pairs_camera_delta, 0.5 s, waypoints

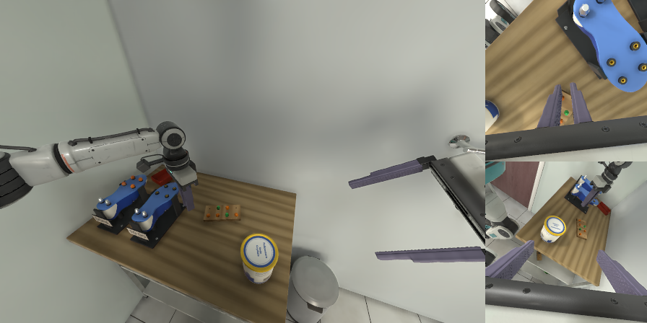R 250 107 328, -73 37 57, 3 -82 58, 128. L -186 148 572, 0 83 55, -66 -42 63, 18. Base. Camera 542, 0 -83 -55

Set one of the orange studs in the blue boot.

R: position x=-1 y=+0 z=+0 | L: position x=+50 y=+21 z=+37 rotation rx=+0.1 ry=-34.8 rz=-23.0 | base forward=+0 left=+0 turn_left=+0.0
